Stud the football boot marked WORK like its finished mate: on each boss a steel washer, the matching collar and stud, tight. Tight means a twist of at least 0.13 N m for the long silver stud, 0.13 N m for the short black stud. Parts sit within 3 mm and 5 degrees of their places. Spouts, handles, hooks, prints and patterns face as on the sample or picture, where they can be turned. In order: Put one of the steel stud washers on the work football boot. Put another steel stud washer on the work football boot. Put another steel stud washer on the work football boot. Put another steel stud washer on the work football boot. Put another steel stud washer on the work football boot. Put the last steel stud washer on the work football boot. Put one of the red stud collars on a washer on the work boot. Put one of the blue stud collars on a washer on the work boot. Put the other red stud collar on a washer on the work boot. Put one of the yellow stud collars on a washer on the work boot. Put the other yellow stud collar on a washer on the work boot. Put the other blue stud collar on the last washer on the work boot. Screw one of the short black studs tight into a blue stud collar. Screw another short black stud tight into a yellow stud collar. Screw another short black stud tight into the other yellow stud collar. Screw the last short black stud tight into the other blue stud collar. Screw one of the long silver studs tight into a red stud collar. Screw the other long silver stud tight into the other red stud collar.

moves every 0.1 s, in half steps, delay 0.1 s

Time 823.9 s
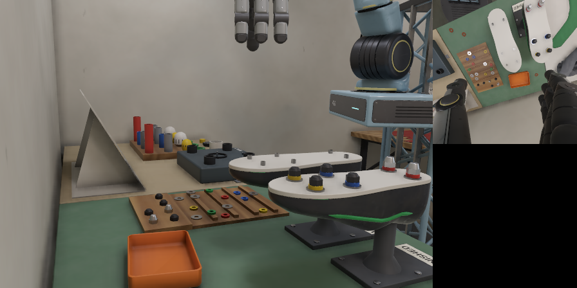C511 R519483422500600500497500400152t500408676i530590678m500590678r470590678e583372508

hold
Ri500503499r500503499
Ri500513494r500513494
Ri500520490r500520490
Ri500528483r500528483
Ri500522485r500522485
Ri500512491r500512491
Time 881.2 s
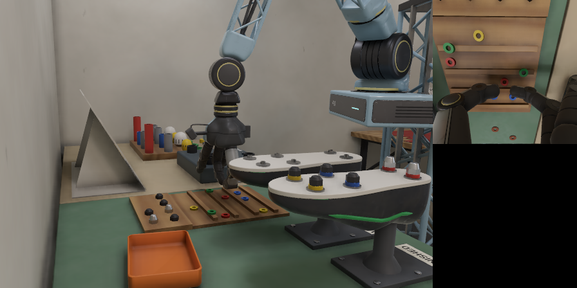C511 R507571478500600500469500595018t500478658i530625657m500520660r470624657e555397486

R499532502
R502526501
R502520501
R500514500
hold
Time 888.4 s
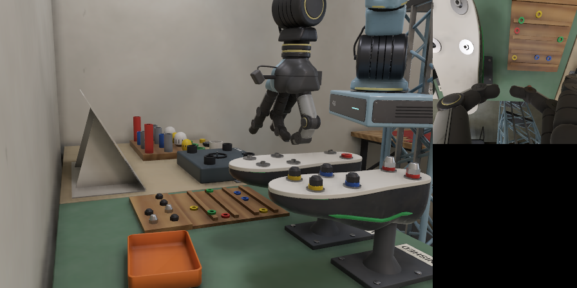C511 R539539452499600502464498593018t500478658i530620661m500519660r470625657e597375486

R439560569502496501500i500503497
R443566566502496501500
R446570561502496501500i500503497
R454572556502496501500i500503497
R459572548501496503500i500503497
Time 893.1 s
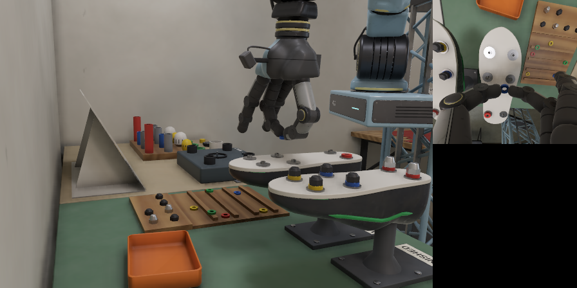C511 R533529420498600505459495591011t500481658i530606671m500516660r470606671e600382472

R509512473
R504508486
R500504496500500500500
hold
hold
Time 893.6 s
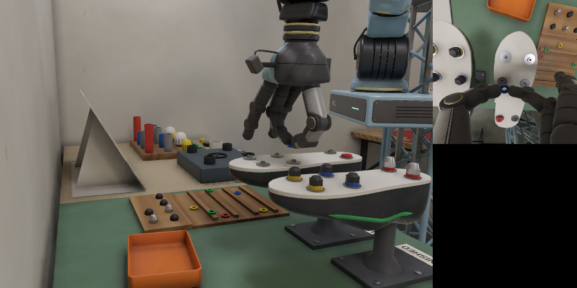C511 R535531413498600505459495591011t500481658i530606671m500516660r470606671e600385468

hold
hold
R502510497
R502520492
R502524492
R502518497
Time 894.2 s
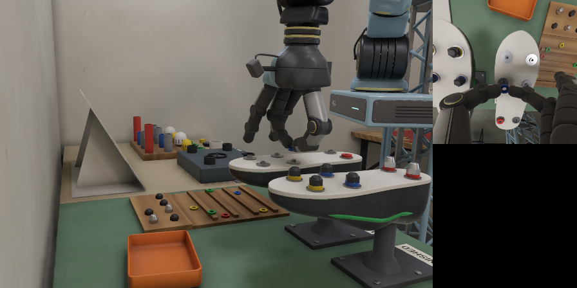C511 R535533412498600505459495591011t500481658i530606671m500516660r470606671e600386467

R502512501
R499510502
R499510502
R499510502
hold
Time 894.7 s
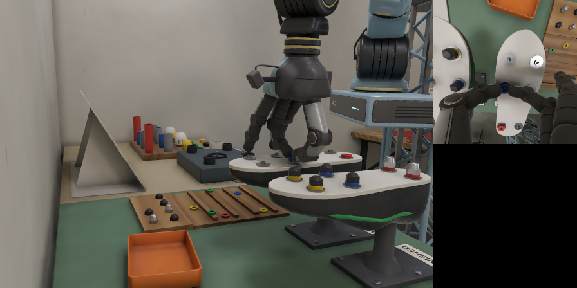C511 R535537412498600505459495591011t500481658i530606671m500516660r470606671e599388464

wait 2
Rt500502499m500496498
Rt500501500m500499500
Rt500499500m500501500
hold
Rt500498500m500502500
Rt500498500i500502499m500502500r500502499
Rt500498500i500510494m500503500r500510494
Ri500514490r500514490
Ri500512491r500512490
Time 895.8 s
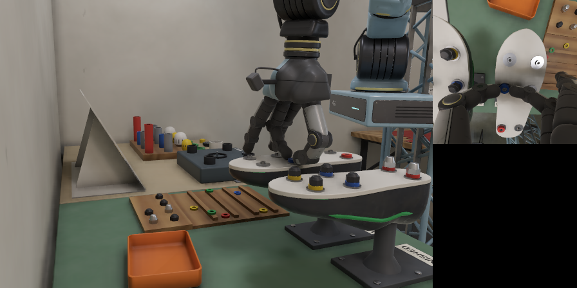C511 R535538412498600505459495591016t500479658i530609669m500518660r470609669e599388464

Ri500505496r500509492
R500498500i500507493r500507495
R498486503500498500500i500508493
R491472511500496500500i500505496
R472464532500494500500i500505496
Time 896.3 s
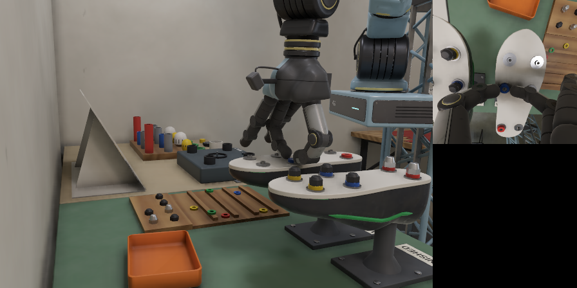C511 R535536412498600505458495590018t500479658i530621660m500520661r470624657e599387466

R454464556500494500500
R437464572500494500500r500501500
R432462581500494500500
R429466584500494500500i500502498
R429474584501494498500
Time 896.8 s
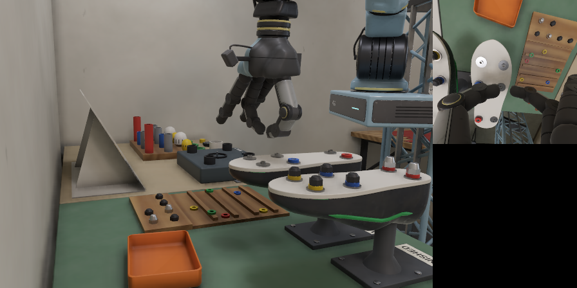C511 R521526428497600504453495588018t500479658i530623659m500520661r470625657e593381478

R430492582501494498500
R435518576500494500500
R457560551500494500500
R479594525502494501500
R494612506502494501500
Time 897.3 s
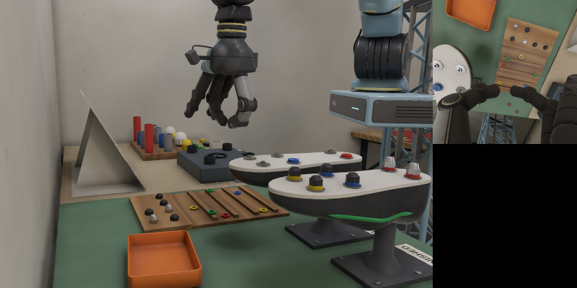C511 R506532446498600504448496585018t500479658i530623659m500520661r470624658e581384479

R501614498499494502500
R503608499
R504602498
R504588498
R503570499
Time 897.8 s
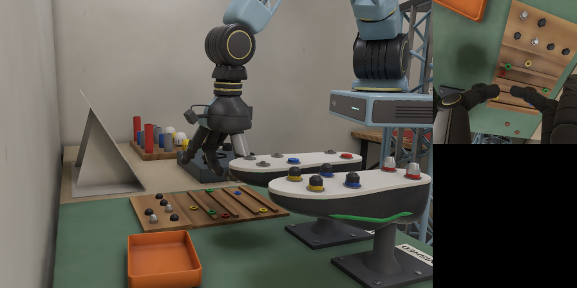C511 R506561446498600504445495583018t500479658i530623659m500520661r470624658e568398469

R502546501
R500528500
R500514500
hold
hold
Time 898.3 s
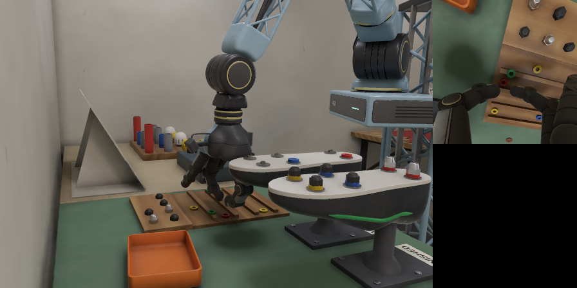C511 R506570446497600504445495583018t500479658i530623659m500520661r470624658e565403467

hold
R500514500
R501528498
R501532498
R502526501
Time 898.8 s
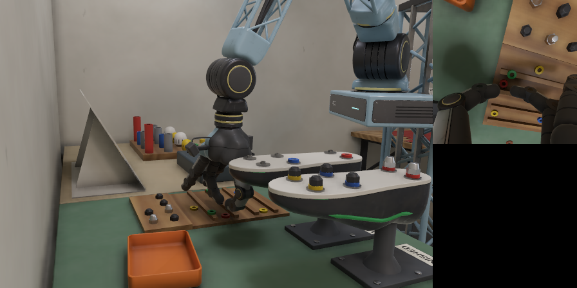C511 R506573446497600504445495583018t500479658i530623659m500520661r470624658e563404466

R502518501
R502514501
R500508500
hold
hold
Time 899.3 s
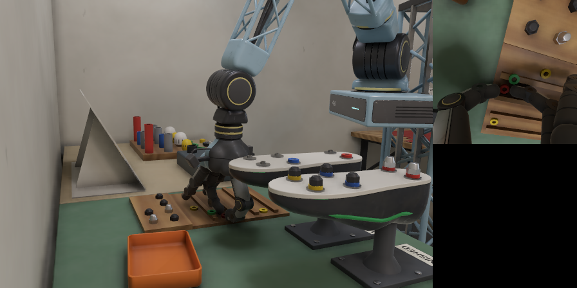C511 R506578446497600504445495583018t500479658i530623659m500520661r470624658e561408464

Rt500502500i500502498m500498500
Rt500505500m500494500
hold
Rt500504500m500494500
Rt500500499m500498498
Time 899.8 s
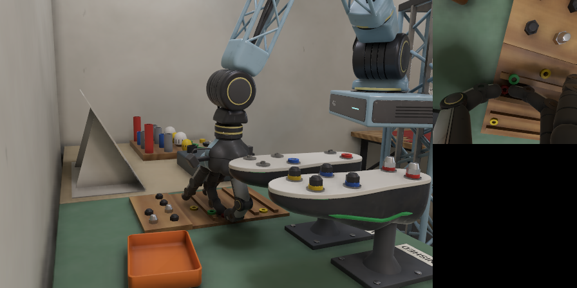C511 R506577446497600504445495583012t500481659i530622660m500516661r470624658e561407464

Rt500501498i500499500m500495497r500498502
R500500500i500496503r500495505
R500488500t500503498i500496504r500493506
R500472500i500498502r500494505
R499450502r500495504
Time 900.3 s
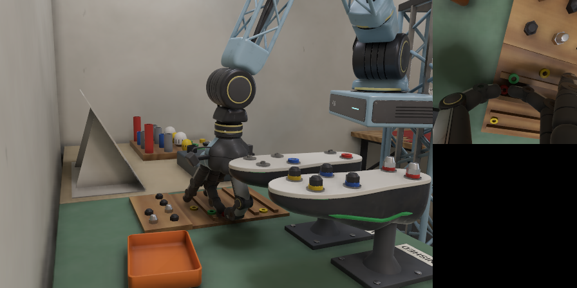C511 R506575446497600504445495583012t500481658i530615665m500516660r470618663e562406465

R496432502i500498501
R493412500
R495398501i500498502
R502390501i500495503r500499501
R513390498
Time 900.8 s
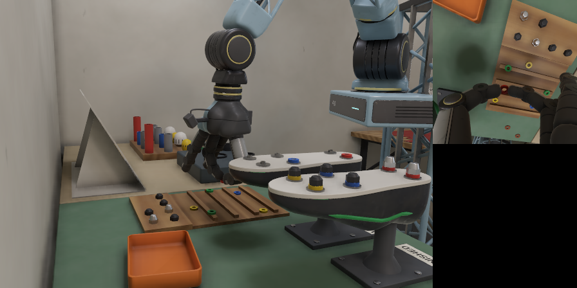C511 R506552446497600503445496583012t500481658i530612667m500516660r470614666e574392473

R528396495i500497502
R544404491i500497502
R567418488
R585434485
R598456483
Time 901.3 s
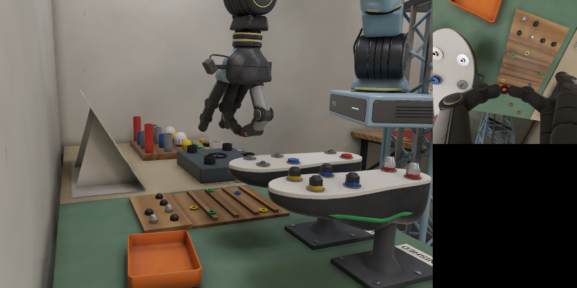C511 R519528443497600503445496583012t500481658i530607670m500516660r470613667e592378484

R603476481
R606494480
R606504480
R598512483
R583518484
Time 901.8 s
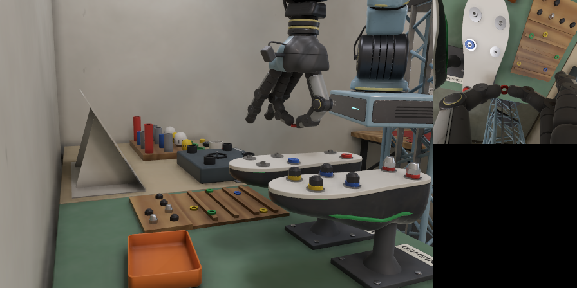C511 R546526438497600504445495583012t500481658i530607671m500516660r470613667e606372489

R565522487
R550520490
R534516497
R520510498
R508506498
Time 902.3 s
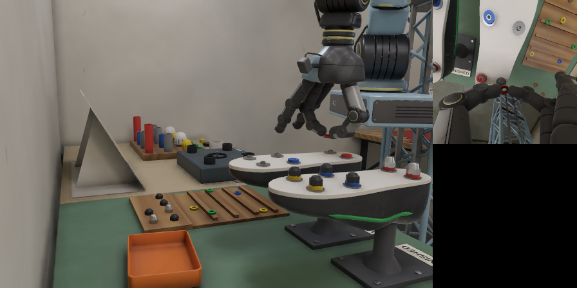C511 R558531436497600504445495583012t500481658i530607671m500516660r470613667e610372488

hold
hold
hold
R499510497
R500520493
R500524493
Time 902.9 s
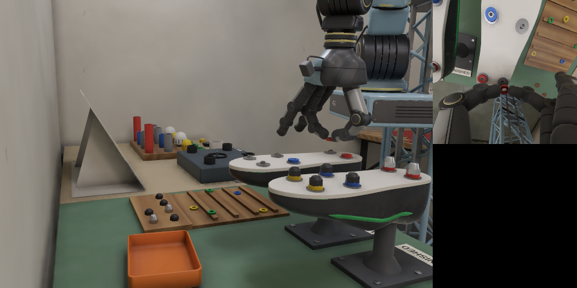C511 R559533435497600504445495583012t500481658i530607671m500516660r470613667e609373485

R499518497
R500512500500500500500
R500510500
R500510500
R502508501
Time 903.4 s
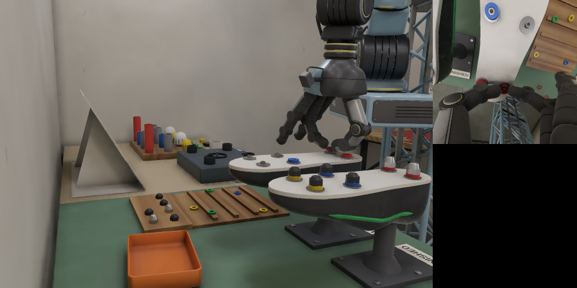C511 R559537434497600504445495583012t500481658i530607671m500516660r470613667e608375482

R502504501
R500502500
hold
hold
Rt500501499m500498499
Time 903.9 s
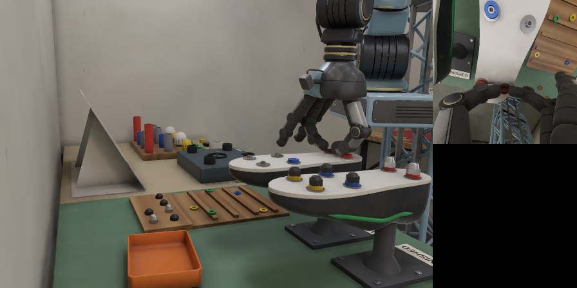C511 R559538434498600504445495583012t500481658i530607671m500516660r470613667e608375482

Rt500499500m500499500
Rm500501500
Rt500499500
Rt500498500m500502500
Rm500502500
Rt500497500m500503500
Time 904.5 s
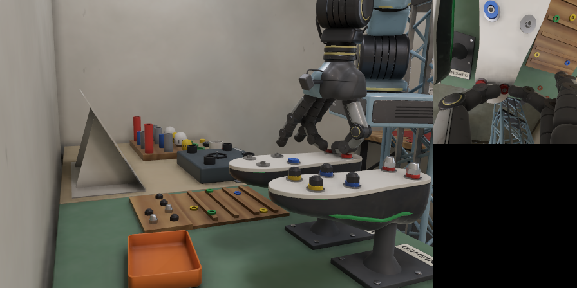C511 R559538434498600504445495583014t500480658i530607671m500517661r470613667e608375482

Rt500497500m500502500
Rt500497501
Rt500497501
R500492500
R499478502
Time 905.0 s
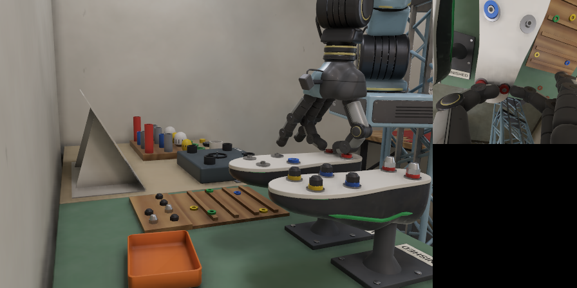C511 R559538435498600504445495583019t500477657i530607671m500519661r470613667e608375482

R483466506t500500501i500505497m500501500r500503498
R452464516t500502500i500511492r500507494
R421478524i500513490
R402500529i500512491r500508493
R398520533500502500500i500508493r500506495
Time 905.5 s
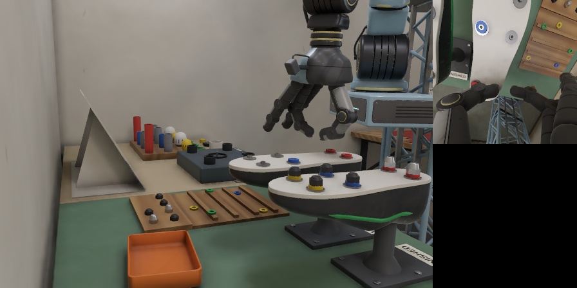C511 R547531438497600504445495583019t500478658i530617663m500520661r470619662e603374486

R396532532500508500500i500505496r500505496
R398538533500512500500
R400544533501514503500
R403548532501514503500
R404552530499516502500
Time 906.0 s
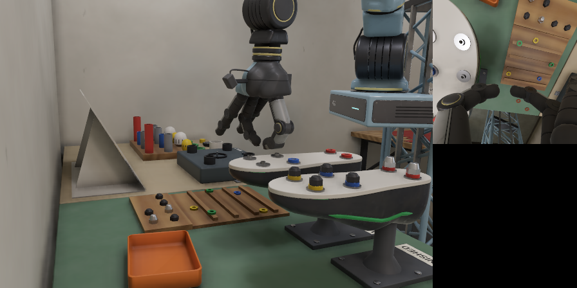C511 R521540447498600505452495588019t500478658i530625657m500520661r470625657e585383478

R407556529499516502500
R410562529499516502500
R418566526499516502500
R423570525499516502500
R438566520499514502500
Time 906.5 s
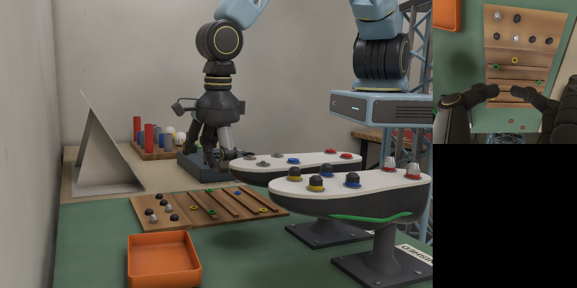C511 R497556454499600505465495594019t500478658i530624657m500520661r470625657e564398473

R455560513499514502500
R474548508501514503500
R488534505501514503500
R497518501499510502500
hold
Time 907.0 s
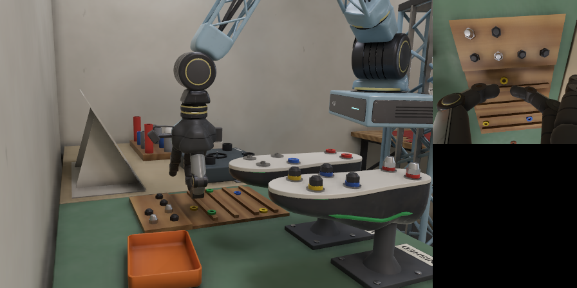C511 R488569457499600505477495597019t500478658i530624657m500520661r470625657e556407470

R500500500
hold
hold
R499514502
R502528501
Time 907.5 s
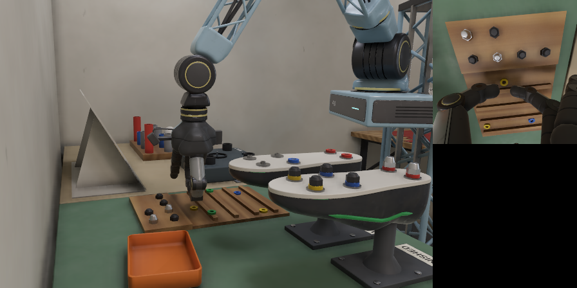C511 R488571457499600505478495597019t500478658i530624657m500520661r470625657e555408470

R502532501
R500526500
R499520502
R500514500
R500506500
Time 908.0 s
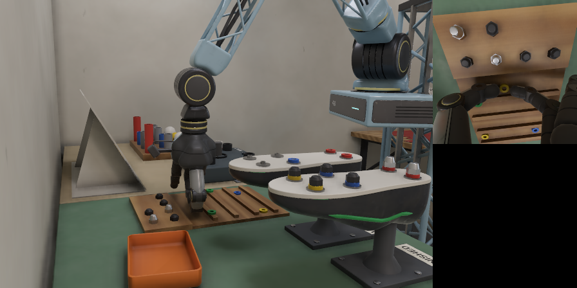C511 R488577457499600505478495598019t500478658i530624657m500520661r470625657e553412468

hold
Rt500502500m500497500
Rt500505500m500494500
hold
Rt500504500m500494499
Rt500499500m500498499
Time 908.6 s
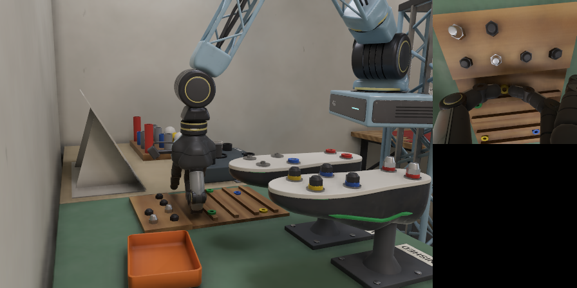C511 R488577457499600505478495598012t500481658i530624657m500516661r470625657e552412468

Rt500501498i500498502m500495497r500498502
Ri500495505r500494505
R500488500t500503498i500493506m500495498r500493506
R501472498i500493506r500493506
R505452496i500494505r500493505
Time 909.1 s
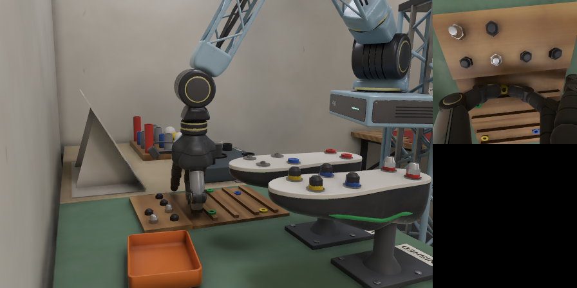C511 R488577457499600505478495597011t500480658i530620661m500515660r470620661e553412468

R509436489r500495504
R518420476
R527412460r500497502
R534410448r500499500
R537416443
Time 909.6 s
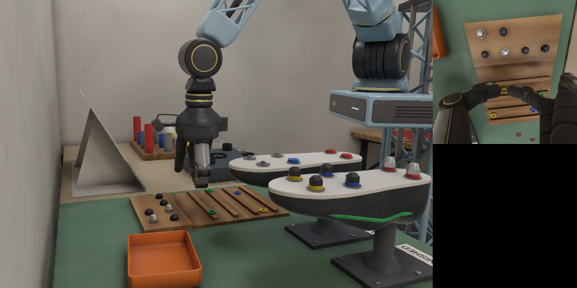C511 R493557451498600504478496598011t500480658i530614666m500515661r470612667e567398470

R541422436r500498501
R545426434r500494503
R548432429
R549438427
R554448423501500498500
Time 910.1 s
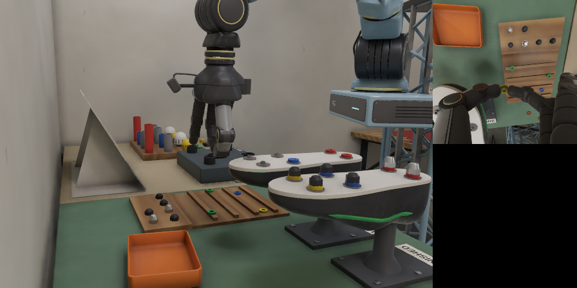C511 R504537433498600504478495598011t500480658i530614666m500515661r470606670e584390469

R553454420
R553470424
R546486432
R538502446
R528510456
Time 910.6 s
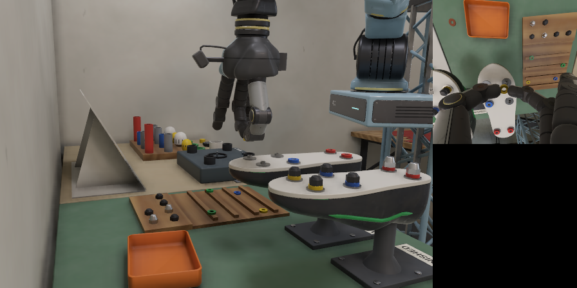C511 R516529415499600505478495598011t500480658i530614666m500515661r470606670e592389465

R519512472
R511510485
R506504494
hold
hold
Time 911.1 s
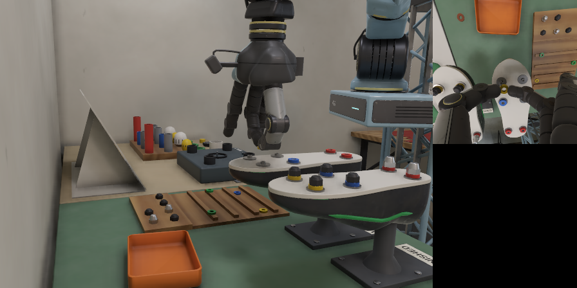C511 R521531408499600505478495598011t500480658i530614666m500515661r470606670e594391462

hold
R499510497
R500520493
R500524493
R499518497
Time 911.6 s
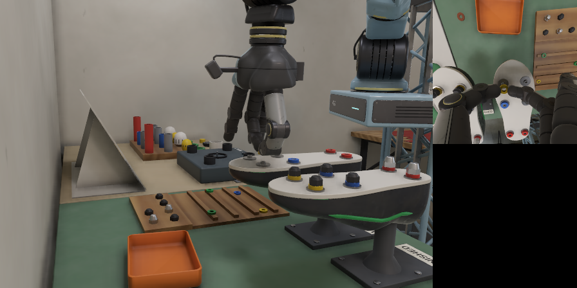C511 R521534407499600505478495598011t500480658i530614666m500515661r470606670e593393460

R499512502
R499510502
R500510500
R500508500
R499504502
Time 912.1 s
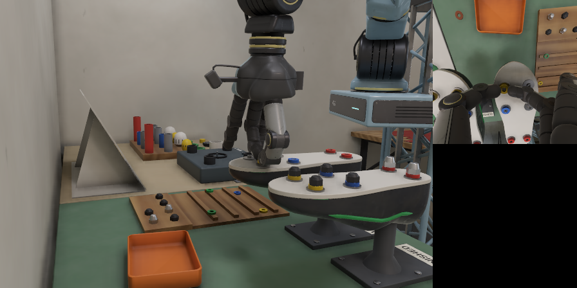C511 R521537407499600505478495598011t500480658i530614666m500515661r470606670e592395459

R499502502
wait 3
Rt500501499m500498499
Rt500501500m500499500
Rt500499500m500501500
hold
Rt500498500m500502500
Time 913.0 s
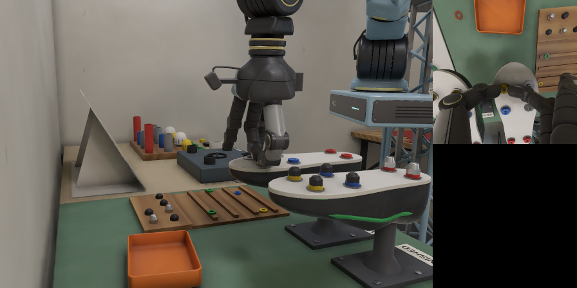C511 R521538407499600505478495598013t500479658i530614666m500516661r470606670e592395459

Rt500498500m500502500
Rt500497500i500503498m500504500r500505497
Rt500499500i500507495r500511493
Ri500506495r500512492
Ri500506495r500511493
R501492503i500506495r500509493
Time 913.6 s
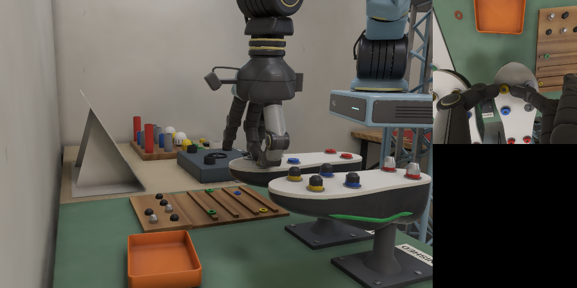C511 R521538407499600505478495598019t500478658i530619662m500520661r470616663e592395459

R500478507
R504464525
R509456556r500502498
R514454584i500501499
R516456600502504501500
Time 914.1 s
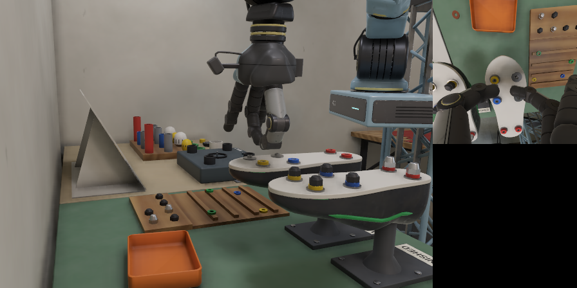C511 R522529418499600504478496598019t500478658i530624658m500520661r470624657e595386468

R517462607503506499500
R518470609503508499500e527456562
R518488612504512500500i500502498
R520510609504512500500
R515544590504512500500
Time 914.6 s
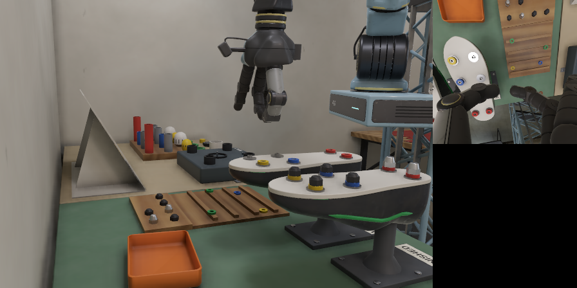C511 R527523443499600506486494599019t500478658i530623658m500520661r470625657e601377482

R509578565505512499500
R505602535505512499500
R502614513504512500500
R501612503503510502500
R499608497502508501500
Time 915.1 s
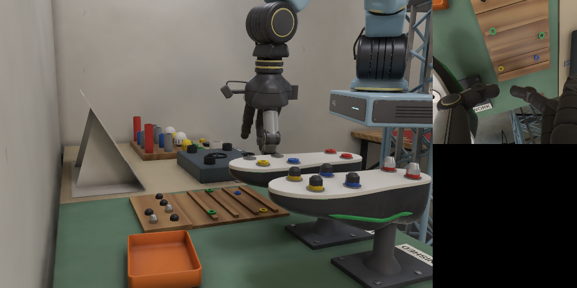C511 R529549455500600510497490599019t500478658i530623659m500520661r470625657e591385471

R500598496
R499580497500502500500
R501558498
R501538498
R500520500
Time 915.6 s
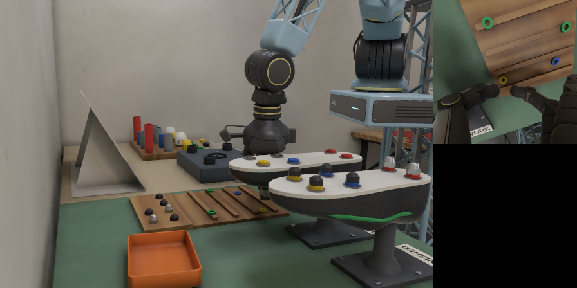C511 R529569454500599510499490599019t500478658i530623659m500520661r470625657e581397461

R499508502
hold
hold
hold
R502512501
R501528503
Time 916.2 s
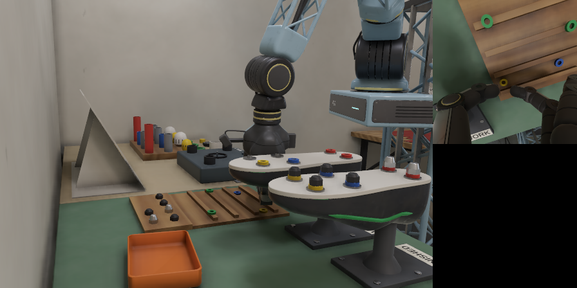C511 R529570454500599510499490599019t500478658i530623659m500520661r470625657e580398461

R499532502
R500528500
R502520501
R499514502
hold
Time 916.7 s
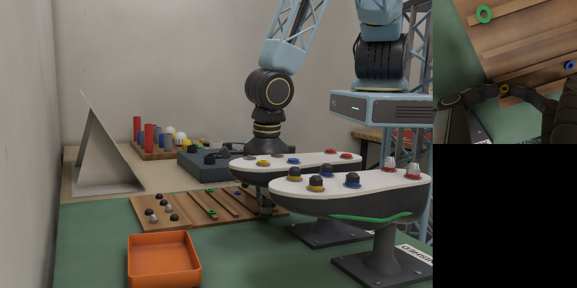C511 R529577454500599510499490599018t500478658i530623659m500520661r470625657e575403458

Rm500500499
hold
Rt500501501i500502498m500498500
Rt500504500m500495500
hold
Rt500504500m500495500
R499502502t500504500m500495500
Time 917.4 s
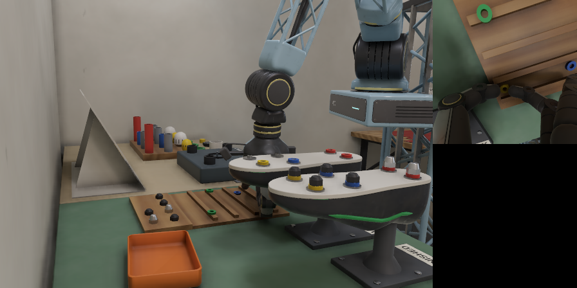C511 R529577454500600510499490600013t500480657i530622659m500516660r470625657e575403459

Rt500499500i500502498m500497499r500499501
R499500502t500500499i500499501m500496497r500494505
R499490502i500496503r500493506
R499472502t500503499i500495504m500495497r500492506
R501448503m500496498r500492506
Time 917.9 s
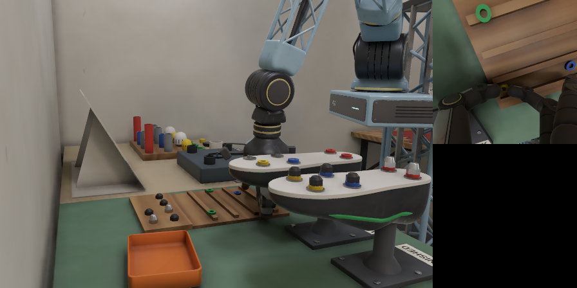C511 R529576455500600510499490600011t500479658i530619662m500514660r470619661e577401459

R501428503i500495503m500497499r500493505
R501408503498500499500t500503499r500495504
R501396503i500497502r500496503
R500388500497500501500i500497502
R499390490
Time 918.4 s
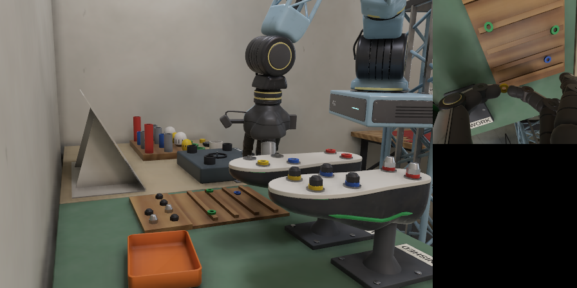C511 R529554455500600508499492600011t500480658i530613666m500515660r470611668e590386471

R489400466i500497502m500496498
R478416441499500497500i500497502r500498501
R470442416498500499500i500497502m500495498r500497502
R465464404i500497502r500497502
R467482405i500497502r500497502
